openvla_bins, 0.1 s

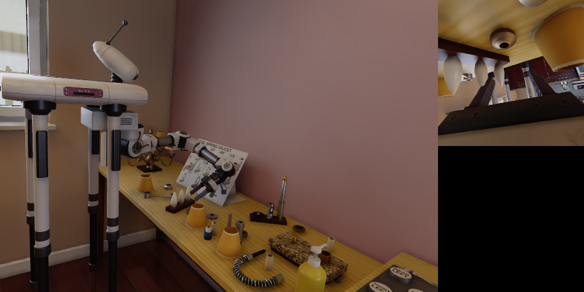R -126 254 1481, -79 59 -18, 36 22 -91, 73. Base. Camera 637, 9 -98 -19

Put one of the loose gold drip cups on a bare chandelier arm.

127 136 129 127 129 132 170 128 128 128
